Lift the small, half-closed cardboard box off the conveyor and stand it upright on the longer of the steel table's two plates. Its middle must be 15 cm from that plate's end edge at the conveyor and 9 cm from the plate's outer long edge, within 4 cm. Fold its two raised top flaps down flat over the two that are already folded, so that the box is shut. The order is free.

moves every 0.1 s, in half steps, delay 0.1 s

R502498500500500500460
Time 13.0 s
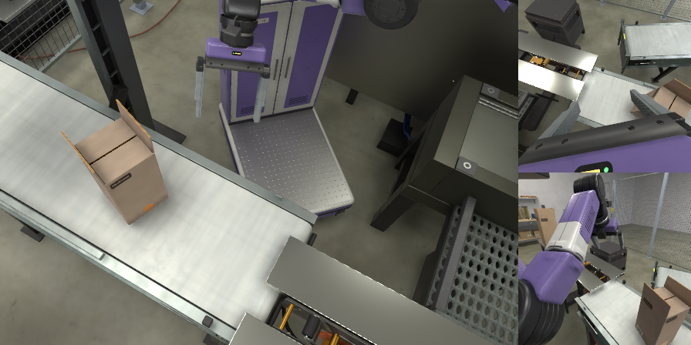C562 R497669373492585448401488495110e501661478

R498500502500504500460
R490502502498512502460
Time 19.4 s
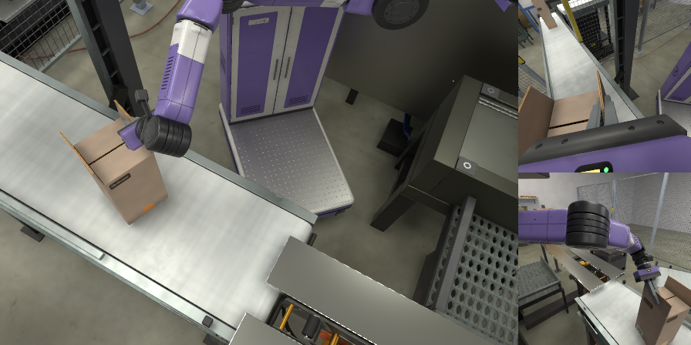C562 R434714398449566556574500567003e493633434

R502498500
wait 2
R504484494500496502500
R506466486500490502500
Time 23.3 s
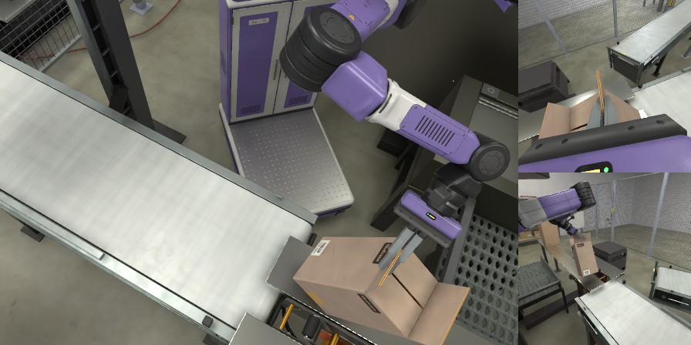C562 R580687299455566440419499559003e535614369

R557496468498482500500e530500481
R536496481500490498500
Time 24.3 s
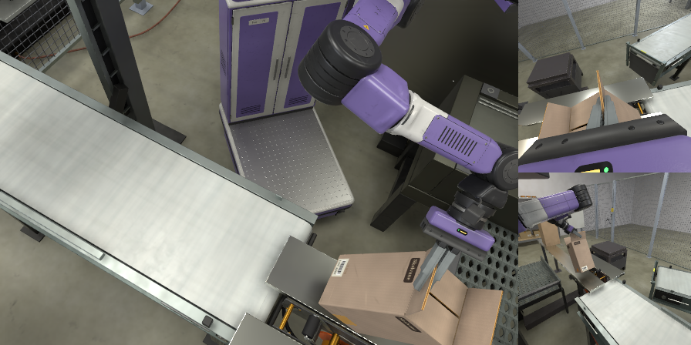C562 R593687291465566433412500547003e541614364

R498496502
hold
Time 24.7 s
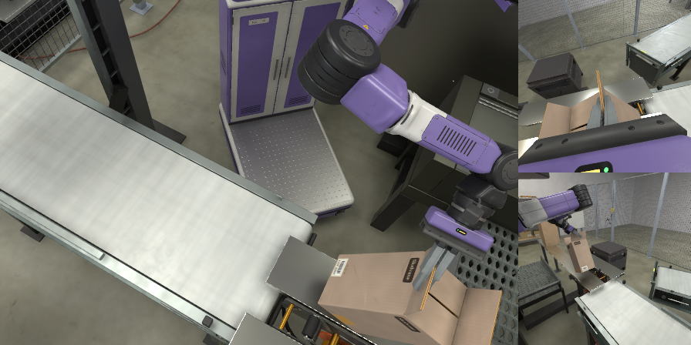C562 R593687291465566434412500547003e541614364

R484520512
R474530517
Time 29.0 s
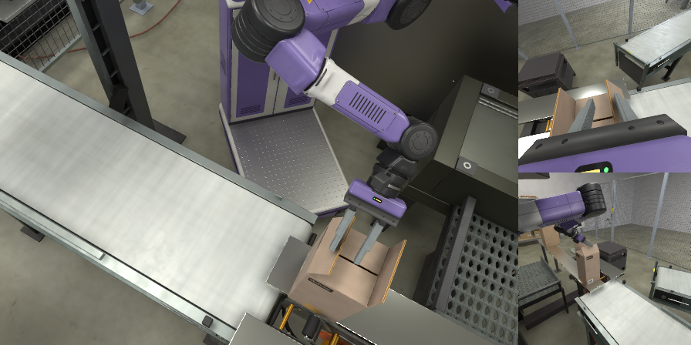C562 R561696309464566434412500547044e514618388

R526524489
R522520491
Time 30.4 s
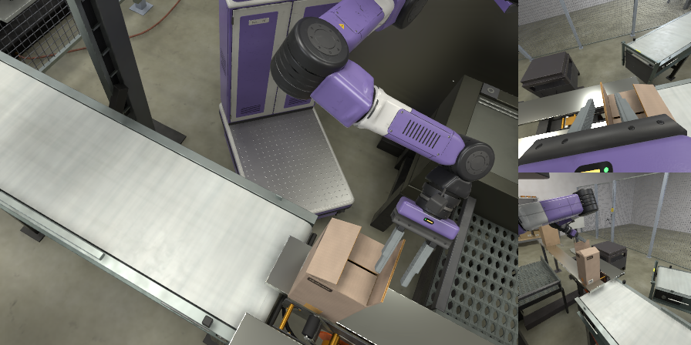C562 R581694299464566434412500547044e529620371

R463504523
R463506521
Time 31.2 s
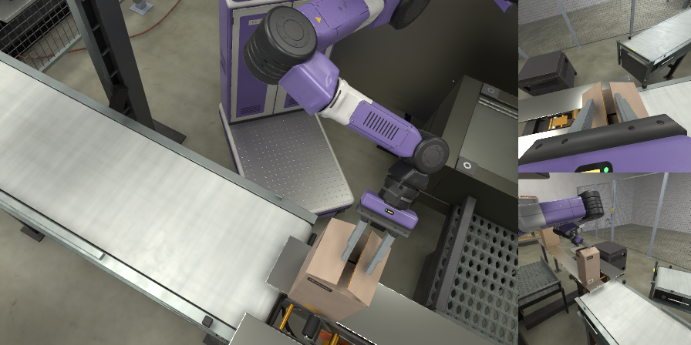C562 R567703306465566434412500547044e519623380

R496520502e506498494
R500512502
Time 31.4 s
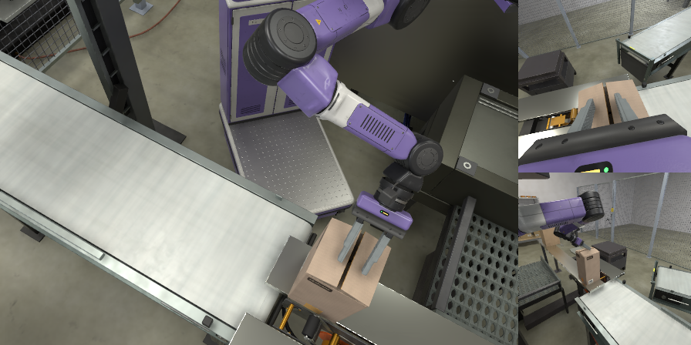C562 R567705306464566434412500547044e519623379

R502508502
R500506502
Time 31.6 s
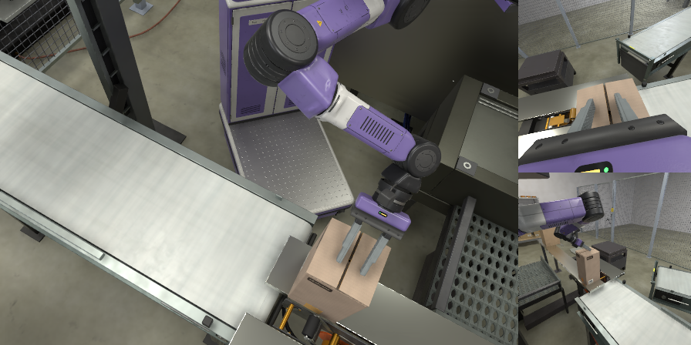C562 R567707307464566434412500547044e520624379

R500506502
R500506502
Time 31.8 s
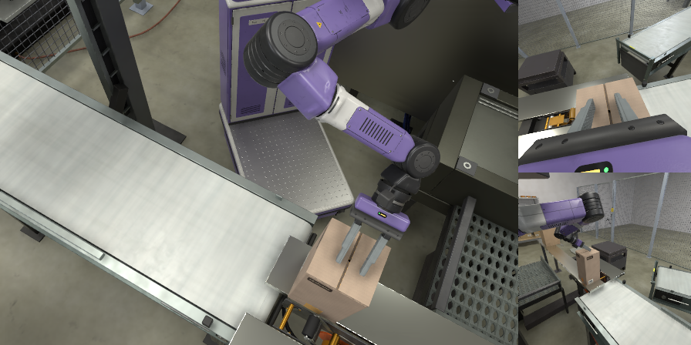C562 R567707307464566433412500547044e520624379

hold
hold
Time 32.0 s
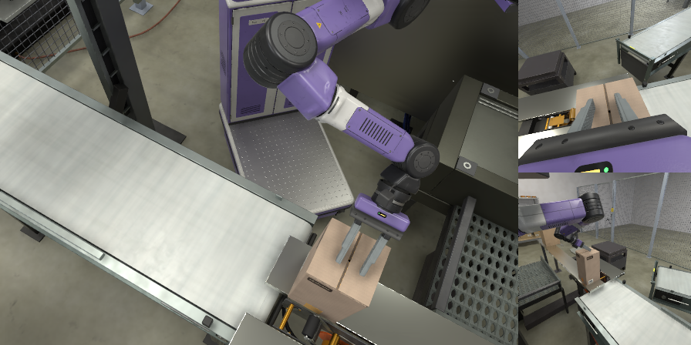C562 R567707306464565433412500547044e519625379

R502488504
R504468508502500500536
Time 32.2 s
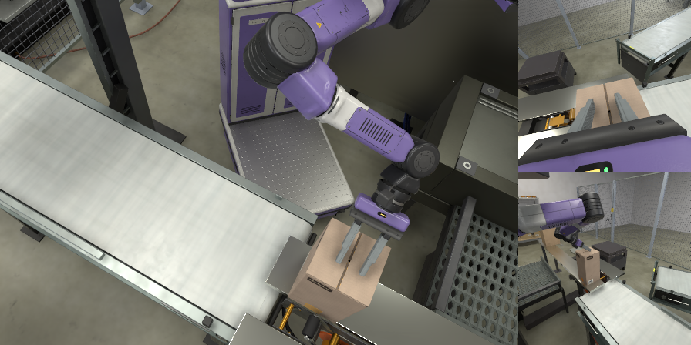C562 R567707307464565433412500547044e519625379

R506438512e502454512
R511418520e502438518
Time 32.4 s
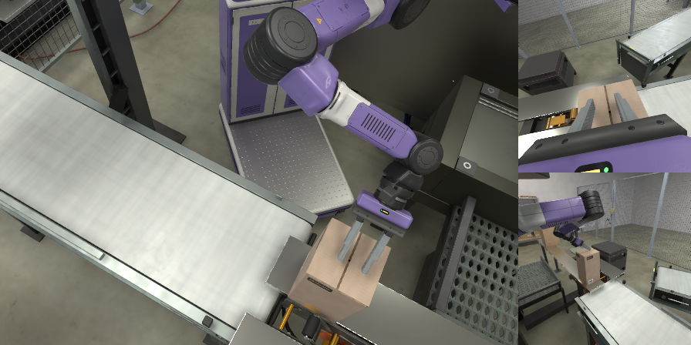C562 R568701308464566433412500547059e519620380

R513412524e501442522
R513418524e491474522
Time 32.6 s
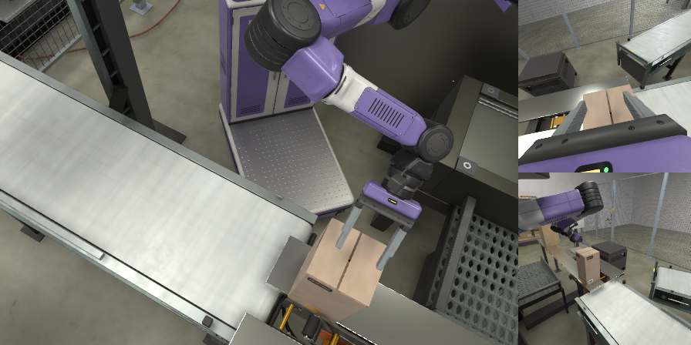C562 R568694310464566433412500547080e519616381

R511436520e488490518
R506456512
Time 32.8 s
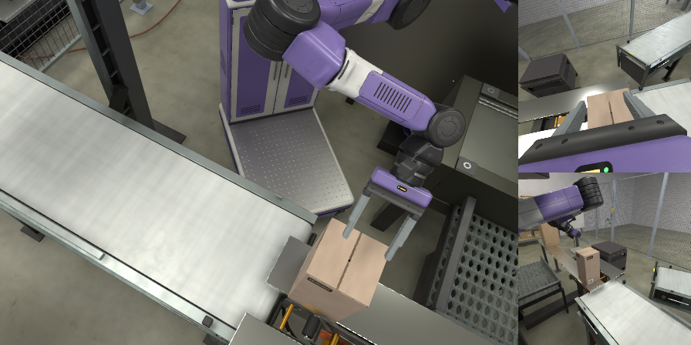C562 R570685312465566434412500547080e519612384

R504476506
hold
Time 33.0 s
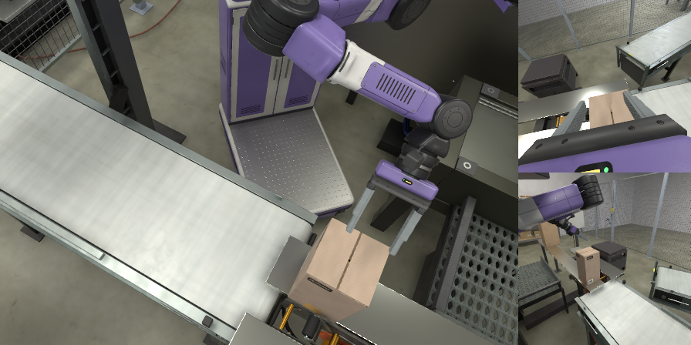C562 R570681313465566434412500547080e518610386

hold
hold
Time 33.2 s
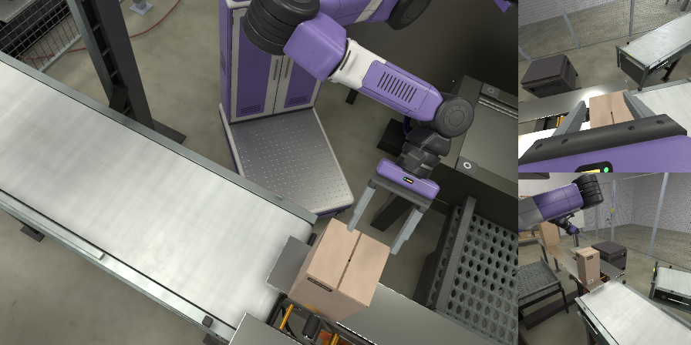C562 R570681313464566434412500547080e518610386

hold
hold
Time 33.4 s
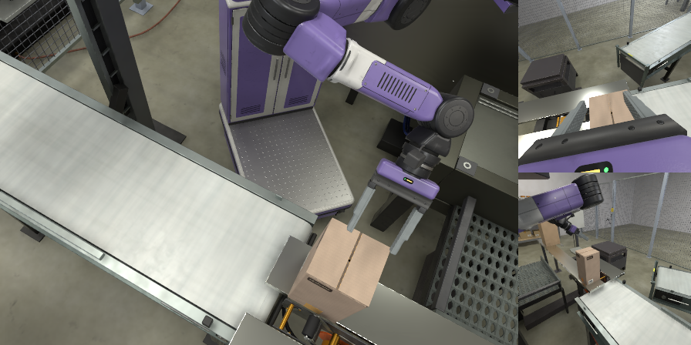C562 R570681313464566434412500547080e518610385

R500498502
hold
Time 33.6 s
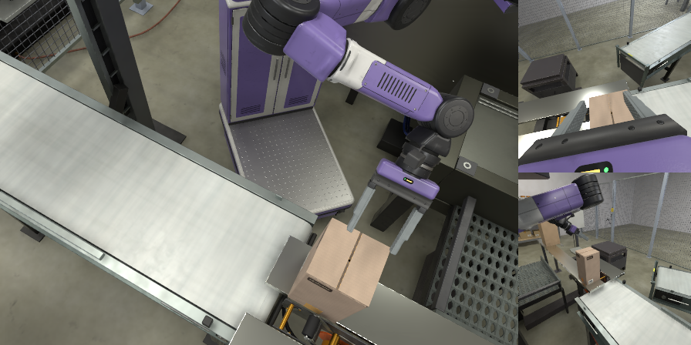C562 R570681313464566434412500547080e518610385

hold
hold
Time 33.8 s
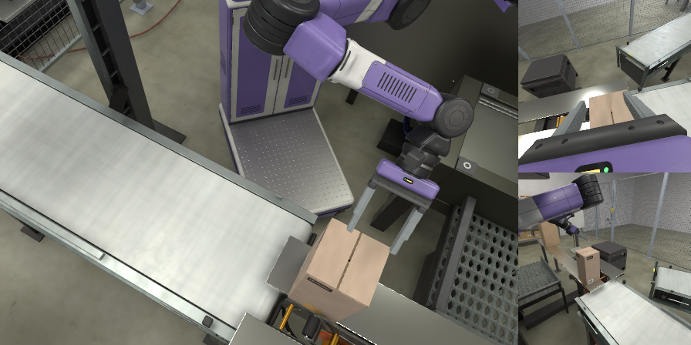C562 R570681313464566434412500547080e518610385

done
